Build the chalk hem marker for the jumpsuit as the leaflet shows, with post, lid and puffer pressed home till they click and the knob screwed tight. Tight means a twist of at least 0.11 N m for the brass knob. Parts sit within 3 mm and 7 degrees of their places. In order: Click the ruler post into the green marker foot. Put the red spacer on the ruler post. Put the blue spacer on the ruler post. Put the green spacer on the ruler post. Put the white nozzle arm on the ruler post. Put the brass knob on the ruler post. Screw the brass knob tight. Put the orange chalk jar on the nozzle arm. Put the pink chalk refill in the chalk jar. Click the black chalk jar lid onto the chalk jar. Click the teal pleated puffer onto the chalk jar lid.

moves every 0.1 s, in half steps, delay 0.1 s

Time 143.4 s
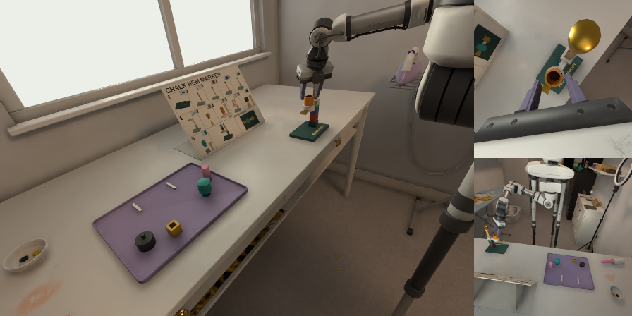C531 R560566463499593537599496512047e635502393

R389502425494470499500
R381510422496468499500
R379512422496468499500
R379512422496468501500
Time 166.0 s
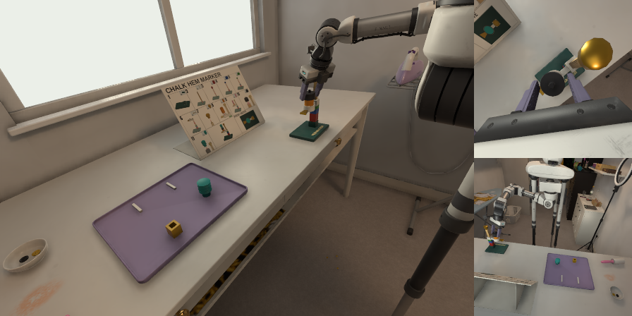C531 R561568466490593536593496536055e639509392

R500496498
R502476488
R496456471
R473456444498496500500
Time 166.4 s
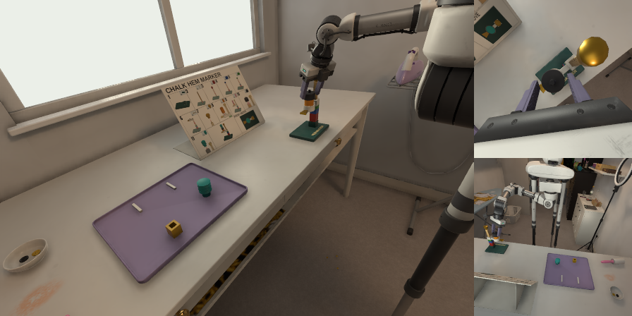C531 R561565465490593536593496536055e639508391

R446474418496490499500
R426494402496486499500
R415506394498486500500
R411510392498486500500
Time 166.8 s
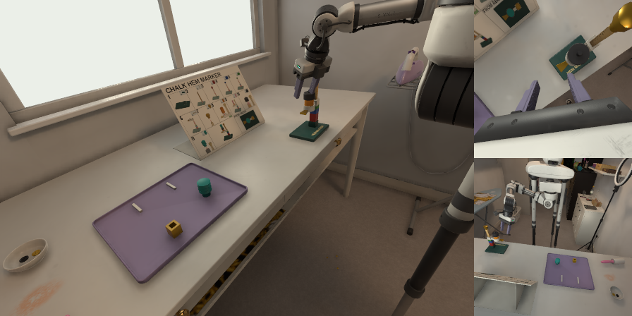C531 R549561447488594533590496543055e639503390

R409510391496484499500
R405512395496484499500
R402516398496484499500
R398518404496484499500
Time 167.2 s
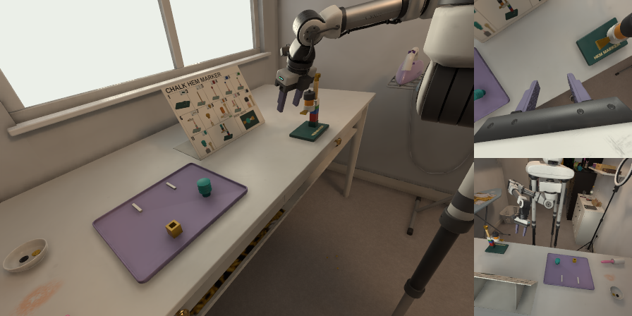C531 R530563425485594531585496552055e630499397

R395520408498484502500
R390522413498484502500
R388524419498484502500
R385526424498484502500
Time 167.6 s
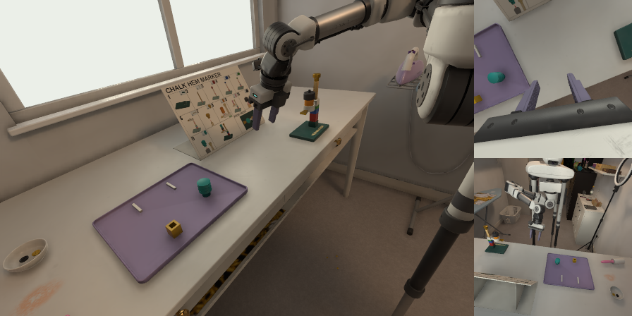C531 R508567406482594527579497562055e609497409

R382528428498484502500
R380530432498484502500
R382532434498484502500
R385534437498484502500
